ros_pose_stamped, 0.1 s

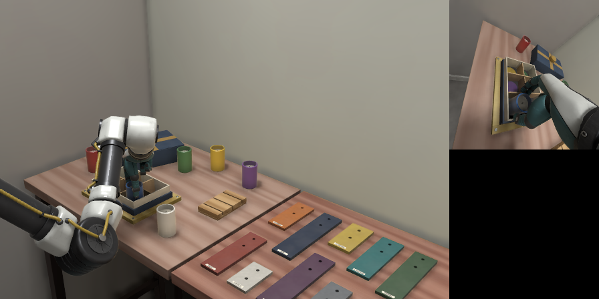R 516 -348 69, -1 1 -100, 87 50 0, 52, tips 15 14 124, 24 81 126, 6 80 126, -10 41 61, -21 39 55. Base. Camera -662 -854 758, 89 20 -42, 22 -98 0
pose: {position: {x: 0.5164, y: -0.3482, z: 0.0687}, orientation: {x: -0.502, y: -0.865, z: -0.001, w: 0.005}}
gripper: {position: 0.0517}
thumb: {thumb_x: 0.0150, thumb_y: 0.0135, thumb_z: 0.1244}
index: {index_x: 0.0236, index_y: 0.0806, index_z: 0.1259}
middle: {middle_x: 0.0059, middle_y: 0.0798, middle_z: 0.1256}
ring: {ring_x: -0.0099, ring_y: 0.0407, ring_z: 0.0613}
little: {little_x: -0.0214, little_y: 0.0391, little_z: 0.0552}
base: {forward: 0.0000, left: 0.0000, turn_left: 0.000}

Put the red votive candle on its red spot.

pose: {position: {x: 0.5189, y: -0.3447, z: 0.0898}, orientation: {x: -0.502, y: -0.865, z: -0.001, w: 0.005}}
gripper: {position: 0.0546}
thumb: {thumb_x: 0.0150, thumb_y: 0.0115, thumb_z: 0.1244}
index: {index_x: 0.0236, index_y: 0.0826, index_z: 0.1259}
middle: {middle_x: 0.0059, middle_y: 0.0828, middle_z: 0.1256}
ring: {ring_x: -0.0099, ring_y: 0.0407, ring_z: 0.0633}
little: {little_x: -0.0214, little_y: 0.0391, little_z: 0.0572}
